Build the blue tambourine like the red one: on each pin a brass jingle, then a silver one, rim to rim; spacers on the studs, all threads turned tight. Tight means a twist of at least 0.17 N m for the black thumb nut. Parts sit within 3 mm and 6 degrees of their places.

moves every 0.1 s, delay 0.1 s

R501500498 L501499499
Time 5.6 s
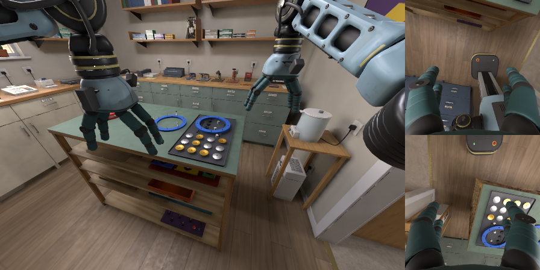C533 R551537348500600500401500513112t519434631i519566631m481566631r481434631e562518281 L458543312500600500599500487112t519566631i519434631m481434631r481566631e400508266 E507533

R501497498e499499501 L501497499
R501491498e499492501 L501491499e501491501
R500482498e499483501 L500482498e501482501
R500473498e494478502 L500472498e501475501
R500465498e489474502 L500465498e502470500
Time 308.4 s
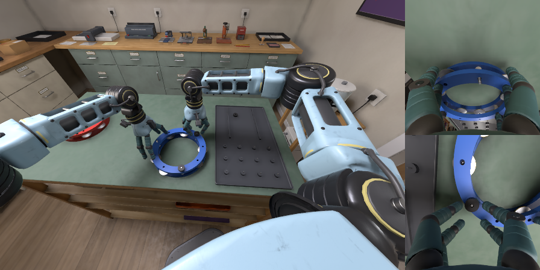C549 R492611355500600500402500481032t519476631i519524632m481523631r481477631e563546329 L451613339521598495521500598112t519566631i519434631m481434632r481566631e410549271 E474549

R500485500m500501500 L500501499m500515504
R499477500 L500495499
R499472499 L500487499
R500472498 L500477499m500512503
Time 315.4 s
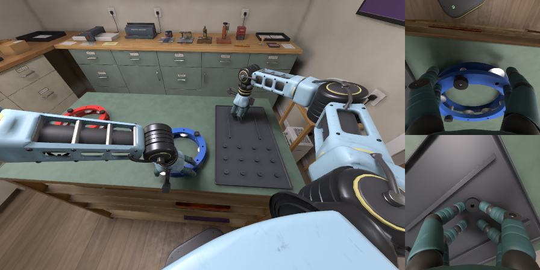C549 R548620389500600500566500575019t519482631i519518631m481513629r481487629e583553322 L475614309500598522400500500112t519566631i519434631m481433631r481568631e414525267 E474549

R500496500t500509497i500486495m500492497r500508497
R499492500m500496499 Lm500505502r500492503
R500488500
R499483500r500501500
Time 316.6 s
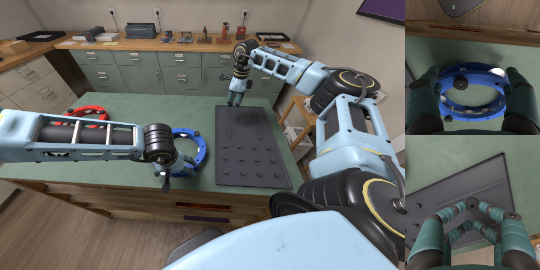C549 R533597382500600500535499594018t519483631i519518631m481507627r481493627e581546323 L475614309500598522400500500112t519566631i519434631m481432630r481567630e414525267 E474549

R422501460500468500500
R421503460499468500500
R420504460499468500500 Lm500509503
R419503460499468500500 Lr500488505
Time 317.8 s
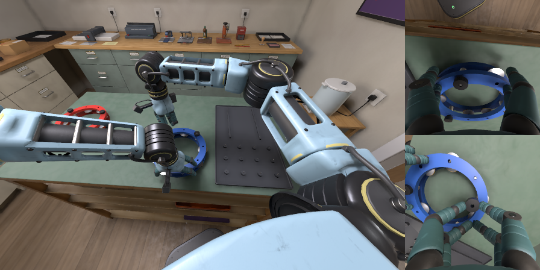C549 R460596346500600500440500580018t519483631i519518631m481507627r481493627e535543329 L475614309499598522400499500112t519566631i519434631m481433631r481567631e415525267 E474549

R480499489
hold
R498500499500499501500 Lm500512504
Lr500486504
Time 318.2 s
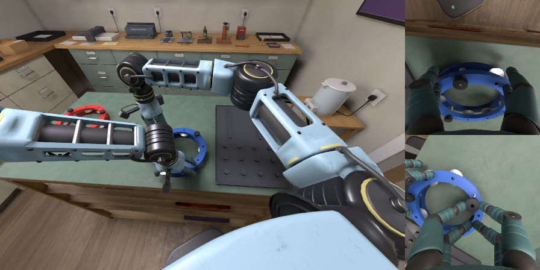C549 R455596344501600500434500575018t519483631i519518631m481507627r481493627e530543327 L475614309499598522400500500112t519566631i519434631m481432631r481567631e415525267 E474549

Lm500513504
hold
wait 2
R501501502 Lm500514505r500485505
hold
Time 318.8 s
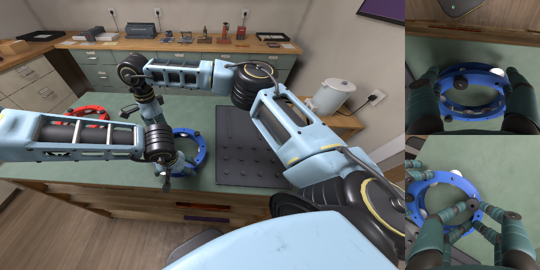C549 R455596344500600500434500575018t519483631i519518631m481507627r481493627e530543327 L475614309500598522400500500112t519566631i519434631m481433630r481567630e415525267 E474549

hold
Lr500484505
Lm500515505
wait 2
R499514502
R499526503 Lr500483505
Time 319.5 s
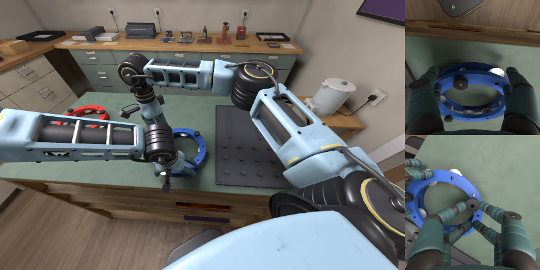C549 R455596344500600500434500575018t519483631i519518631m481507627r481493627e530544327 L475614309500598522400500500112t519566631i519434631m481433631r481567631e415525267 E474549

R499533503 Lm500516505
R499531502
R500521501
R500512500
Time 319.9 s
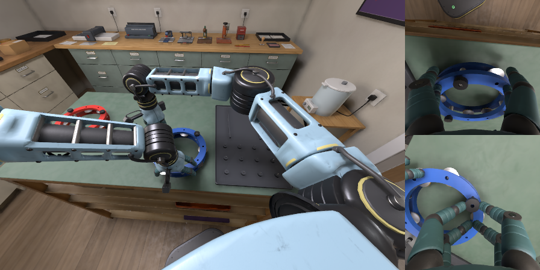C549 R455605345500600500434500575018t519483631i519518631m481507627r481493627e529548328 L475614309500598522400500500112t519566631i519434631m481433631r481567631e415525267 E474549

Lm500517505r500482506
hold
hold
hold
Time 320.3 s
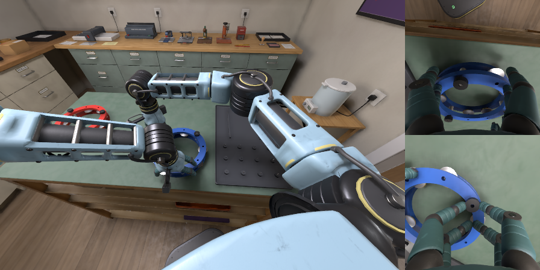C549 R455607345500600500434500575018t519483631i519518631m481507627r481493627e529549328 L475613309500598522400500500112t519566631i519434631m481433631r481567631e415525267 E474549

Lm500517505
Lr500481505
R500502500
R500504500 Lm500518505
R500507500 Lr500481505
R500508500
R500508500 Lr500480505
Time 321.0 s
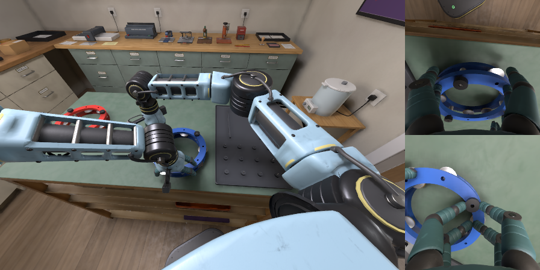C549 R455608345500600500434500575018t519483631i519518631m481507627r481493627e529549328 L475614309500598522400500500112t519566631i519434631m481433631r481567631e415525267 E474549

R500506500
R500504500
Lm500519505r500480506
hold
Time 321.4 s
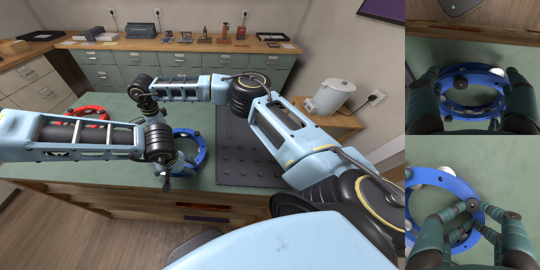C549 R455610345500600500434500575018t519483631i519518631m481507627r481493627e529550328 L475614309500598522400500500112t519566631i519434631m481433631r481567631e415525267 E474549

hold
R500501500500502500500t500510497i500484494m500496499r500504499 Lr500479506
R501501499500507500500t500512496i500480492m500493497r500507497 Lm500519505
R502501496500527500500
R504500493500550500500t500512496r500507497e505494501
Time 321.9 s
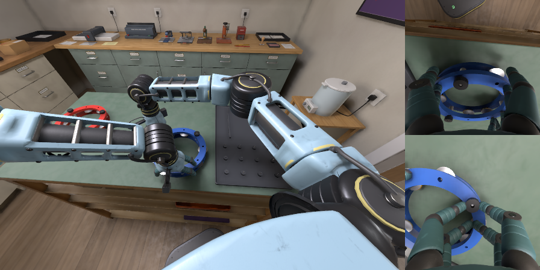C549 R455610345500600500441500580018t519483631i519517631m481506627r481494627e530550328 L475614309500598522400500500112t519566631i519434631m481433631r481567631e415525267 E474549

R503500490500568500500 Lr500478506
R502501488500577500500
R499501487500580500500
R497501488500581500500
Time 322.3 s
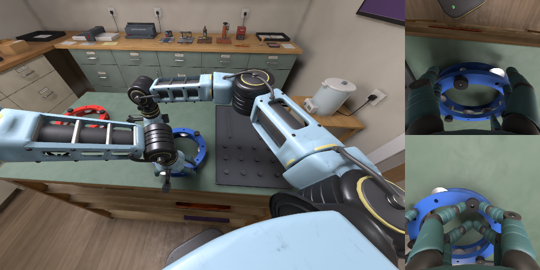C549 R456610342500600500501500600018t519483631i519517631m481506627r481494627e531548328 L475613309500598522400500500112t519566631i519434631m481434631r481567631e415525267 E474549

R494501489500581500500 Lm500520506
R492501490500581500500 Lr500477506
R490501493500581500500
R488501495500581500500
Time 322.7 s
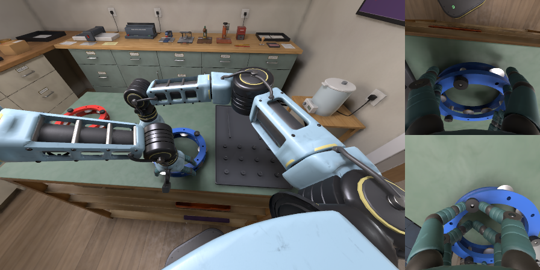C549 R454610338500600500583500555018t519483631i519517631m481506627r481494627e529548328 L475613309500598522400500500112t519566631i519434631m481433631r481567631e415525267 E474549

R487501498500582501500 Lr500477506
R487501500500582501500
R488501503500582501500
R489501506500581500500e485496494 Lr500477506
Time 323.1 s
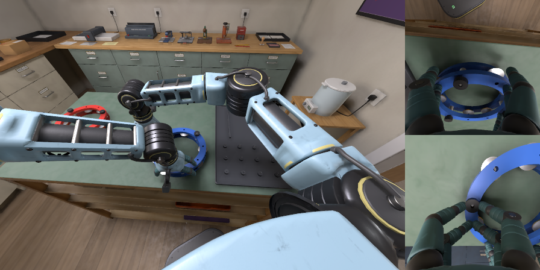C549 R450610338500600500596500471018t519483631i519517631m481506627r481494627e525547326 L475613309500598522400500500112t519566631i519434631m481433631r481567631e415525267 E474549

R490501508500581500500
R492501510500581500500
R495501512500581500500 Lm500521506r500477506
R497501513500581500500
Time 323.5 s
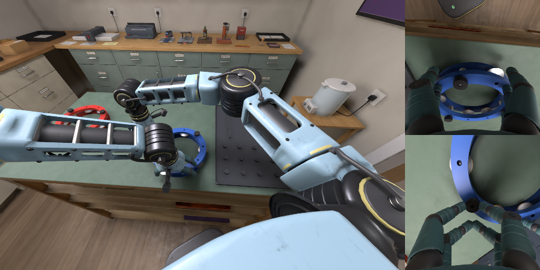C549 R447610340500600500549500413018t519483631i519517631m481506627r481494627e522546325 L475614309500598522400500500112t519566631i519434631m481433631r481566631e415525267 E474549

R500501513500581500500
R503501513500581500500
R506501512500581500500 Lm500522505
R508501511500581500500
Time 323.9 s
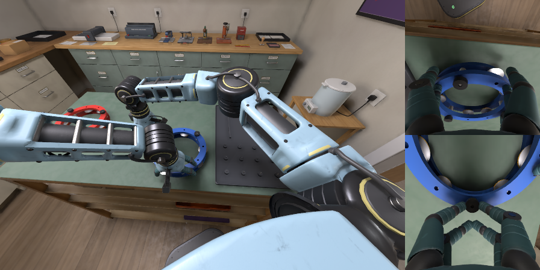C549 R447611344500600500465500406018t519483631i519517631m481506627r481494627e520546324 L475614309500598522400500500112t519566631i519434631m481433631r481566631e415525267 E474549

R510501509501582500500
R511501507501578500500
R509501504500557500500 Lm500522506
R506501502500533500500
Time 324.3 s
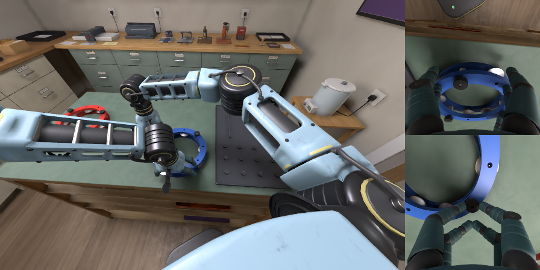C549 R450611347500600500404500472018t519483631i519517631m481506627r481494627e522545325 L475614309500598522400500500112t519566631i519434631m481433631r481566631e415525267 E474549

Lr500476505
hold
Lm500523506
hold
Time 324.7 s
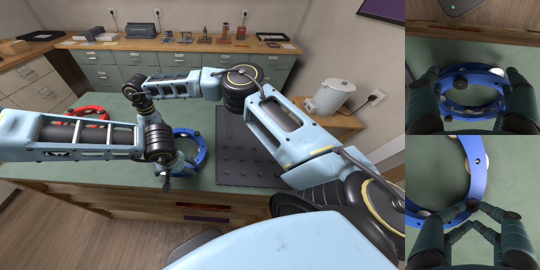C549 R451611347500600500401500484018t519483631i519517631m481506627r481494627e523544325 L475614309500598522400500500112t519566631i519434631m481433631r481566631e415525267 E474549

Rt500509497i500484494m500495498r500505498 Lr500476506
Rt500503499i500495498m500498499r500502499
R500501500500499500500t500499500i500501500m500501500r500499500
R500501500500497500500t500497500i500503500m500503500r500497500
R499501499500492500500t500495500i500504500m500505500r500495500 Lm500524506
R496500498500473500500m500504500r500496500
R493500497500451500500t500499500i500502500m500506501r500494501
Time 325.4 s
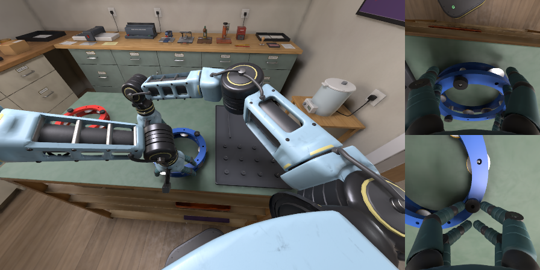C549 R450611346500600500403500475027t519478631i519522631m481510627r481490627e523545325 L475614309500598522400500500112t519566631i519434631m481433631r481566631e415525267 E474549

R491500494500433500500t500500501m500508502r500492502
R491500492500425500500t500500501m500509503r500491503
R492500490500422500500
R495500489500421500500m500505502r500495502 Lr500475507
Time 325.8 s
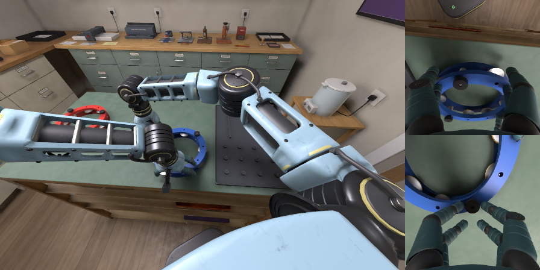C549 R448611344500600500446501416028t519478632i519522631m481519630r481481630e521546324 L475614309500598522400500500112t519566631i519434631m481433631r481566631e415525267 E474549

R497500488500420500500t500500499m500503501r500497501
R500500488500420500500 Lm500525507
R503501488500420500500
R505500489499420500500m500501500r500499500e507499503
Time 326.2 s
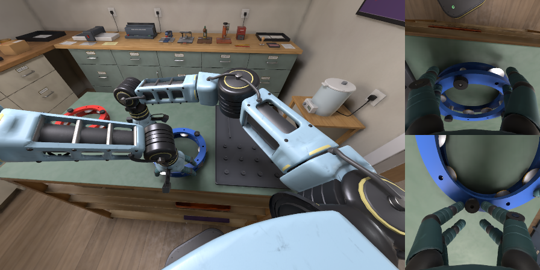C549 R447611341500600501528501404028t519478631i519522631m481521631r481479631e521547325 L475613309500598522400500500112t519566631i519434631m481434631r481566631e415525267 E474549

R508500490500420500500 Lr500475506
R510500492500420500500
R511500495500420500500
R512500497500420499500 Lm500525506
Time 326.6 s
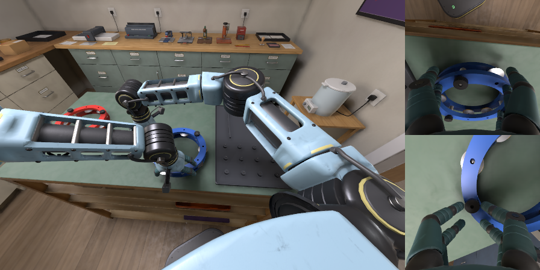C549 R450611338499600501591501459028t519478631i519522631m481522631r481478631e525547326 L475613309500598522400500500112t519566631i519434631m481434632r481566631e415524267 E474549

R512501499500420499500
R513501502500420499500 Lm500524505
R512501505500420500500 Lr500475505
R511500507499420500500
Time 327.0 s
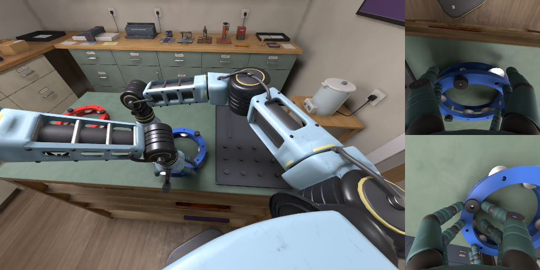C549 R453611338500600501595500532028t519478631i519522631m481522631r481478631e528547327 L475613309500598522400500500112t519566631i519434631m481434631r481566631e415524267 E474549

R509500509499420500500
R507500510500420499500 L499509499
R504500512500420500500
R502500512500420500500
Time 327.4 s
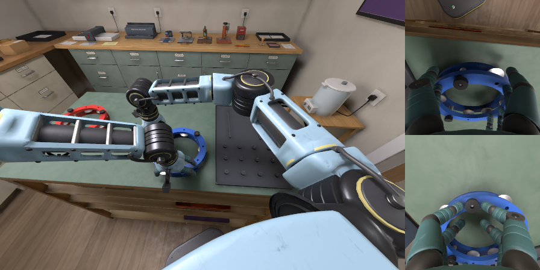C549 R456611341500600500527500596028t519478631i519522631m481522631r481478631e531549328 L475613309500598522400500500112t519566631i519434631m481434631r481566631e415525267 E474549

R499500512500420500500 Lr500475506
R497501512500420500500
R494500511500420500500
R493500510500424500500
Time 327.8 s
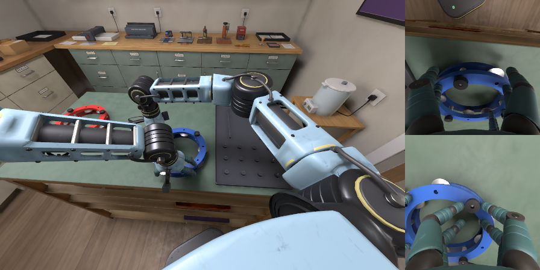C549 R455611344500600500445500584028t519478631i519522631m481522631r481478631e530550328 L475613309500598522400500500112t519566631i519434631m481434631r481566631e415524267 E474549

R494500506500444500500
R496501503500467500500
hold
hold
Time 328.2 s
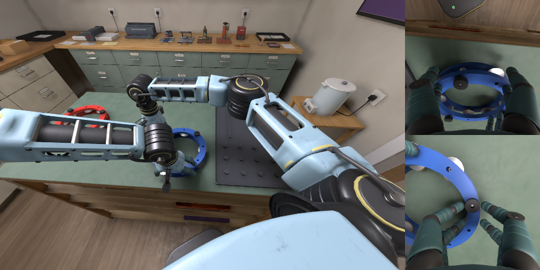C549 R454611346500600500412500548028t519478631i519522631m481522631r481478631e528551327 L475613309500598522400500500112t519566631i519434631m481434631r481566631e415524267 E474549

R500500500
hold
Rt500504500i500495500m500496500r500504500
R500501500
R500501499500501500500t500504500m500496500r500504500
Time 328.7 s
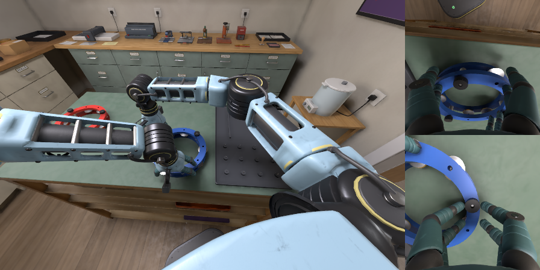C549 R454611346500600500412500547022t519481631i519519631m481520631r481480631e528551327 L475613309500598522400500500112t519566631i519434631m481434631r481566631e415524267 E474549

R500502499500503500500t500504500i500496500m500496500r500504500
R501501498501508500500t500503499i500494498m500495498r500505498e501495500
R503501497500527500500t500508497i500487495m500488495r500512495
R506501494500549500500t500512495i500481492m500483493r500517493
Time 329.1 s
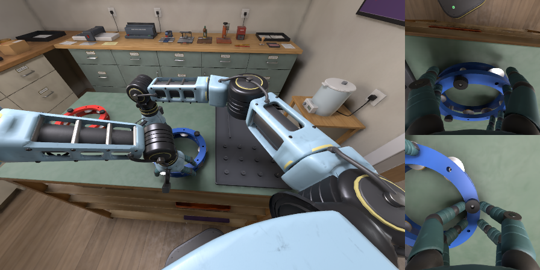C549 R454611346500600500414500551019t518482631i519518631m481515630r481485630e528551327 L475613309500598522400500500112t519566631i519434631m481434631r481566631e415524267 E474549

R507501492500567500500t500511496m500486494r500514494 Lm500524505
R506500489500576500500t500512496i500480492m500490496r500510496
R504500488500579500500m500493497r500507497
R502500487500580500500
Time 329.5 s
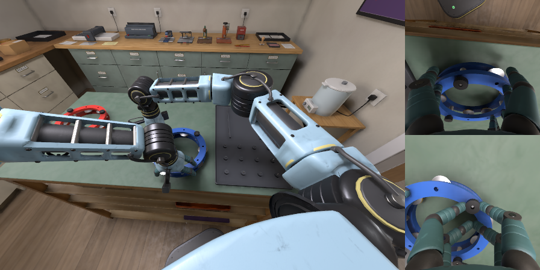C549 R456611343500600500466500594017t518483630i519517631m481506626r481494627e530549328 L475613309500598522400500500112t519566631i519434631m481434631r481566631e415524267 E474549

R499500487500580500500 Lm500524506r500474507
R497501488500581500500
R494501489500581500500
R492500490500581500500
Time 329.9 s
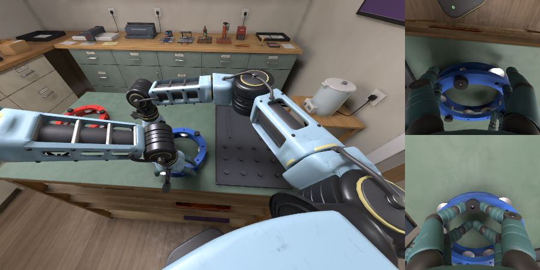C549 R455611339500600501558499581017t518484630i519517631m481506627r481494627e530549328 L475613309500598522400500500112t519566631i519434631m481434631r481566631e415524267 E474549

R490500492500580500500
R488501495500580501500e488497496
R488501497500580501500e488495495 Lr500475506
R488501500500581501500 Lr500475505
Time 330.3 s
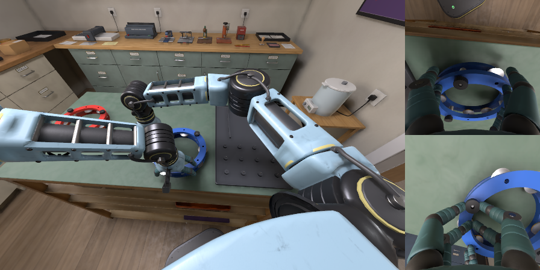C549 R452611337500600500598500520017t518483630i519517631m481506627r481494627e528548327 L475613309499598522400499500112t519566631i519434631m481434631r481566632e415525267 E474549

R488500502500581500500
R489500505500581500500
R490500507500580500500
R492501509500580500500
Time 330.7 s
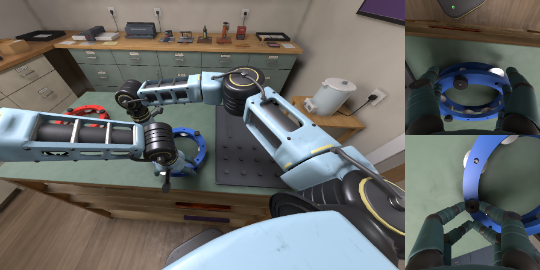C549 R448611338500600500571500430017t518483631i519517631m481506627r481494627e523546325 L475613309500598522400500500112t519566631i519434631m481434631r481566631e415524267 E474549

R494501511500580500500
R497501512500581501500
R500501512500581501500
R502500512500581500500
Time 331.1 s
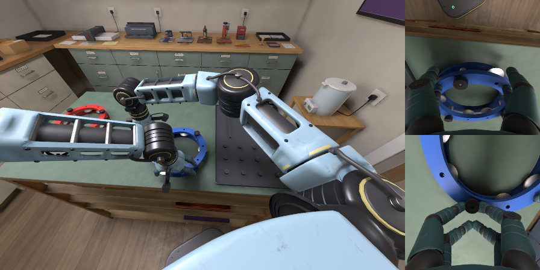C549 R447611342500600500493500400017t518483631i519516630m481506627r481494627e521546324 L475613309500598522400500500112t519566631i519434631m481434631r481566631e415524267 E474549

R505501512500581500500
R507501510500581500500
R509501509500581500500
R510501507500576500500 Lm500525507
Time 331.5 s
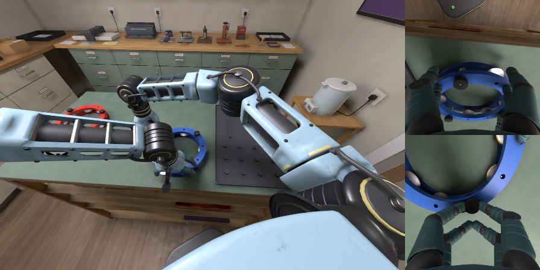C549 R448611345500600500426500432017t518483631i519516630m481506627r481494627e521546324 L475613309500598522400500500112t519566631i519434631m481434631r481566631e415524266 E474549

R508500504500556500500
R505500502500533500500
hold
hold
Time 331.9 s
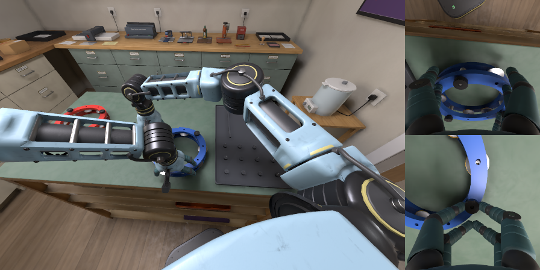C549 R450611346500600500401500484017t518483631i519516630m481506627r481494627e523544325 L475613309500598522400500500112t519566631i519434631m481434632r481566631e415524267 E474549

Lm500524506
hold
Rt500510497i499486495m500495498r500505498 Lm500524505
Rt500503499i500495498m500498499r500502499 Lr500476505
R500500500500499500500t500499500i500501500m500501500r500499500
R500500500500497500500t500497500i500503500m500503500r500497500
R499500500500492500500t500496500i500504500m500504500r500496500 Lr500476506
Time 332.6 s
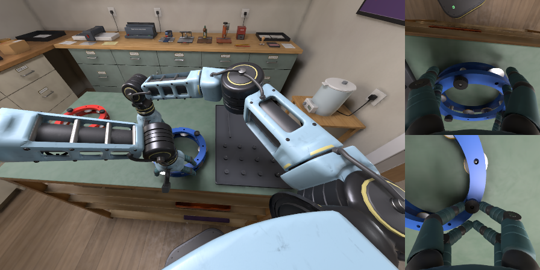C549 R451611346500600500401500486019t518482631i519518631m481507627r481493627e523544325 L475613309500598522400500500112t519566631i519434631m481434631r481566631e415524267 E474549

R496500498500473500500
R493500497500451500500t500499500i500502500m500506501r500494501 Lm500524505
R491500494500433500500m500508503r500492503
R491500492500424500500i500501500m500509503r500491503
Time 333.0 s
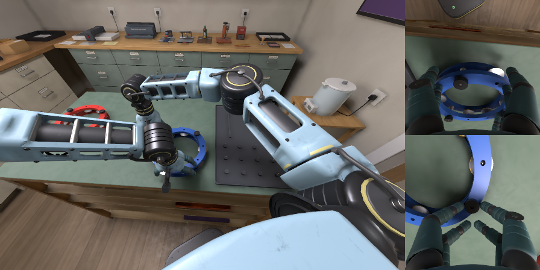C549 R450611346500600500407500464027t518478631i519521631m481511627r481489627e522545325 L475613309500598522400500500112t519566631i519434631m481434631r481566631e415524267 E474549

R492500490500421500500m500508503r500492503
R494501489500420500500t500499500
R497501488500420500500m500504501r500496501
R499500487500420500500e503500501
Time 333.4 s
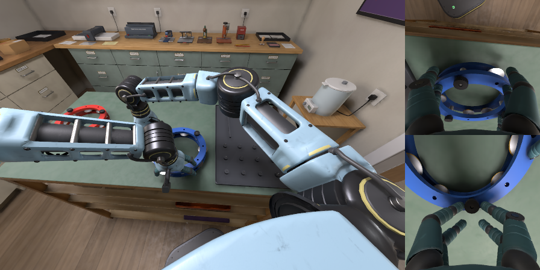C549 R447611343500600500473500404027t518478631i519522631m481520631r481480631e520547324 L475613309500598522400500500112t519566631i519434631m481434631r481566631e415524267 E474549

R503500488500420500500e505499503
R505500488500420500500e507497503
R508500490500420500500e509501505 Lm500523506
R509500491500420500500e511502505
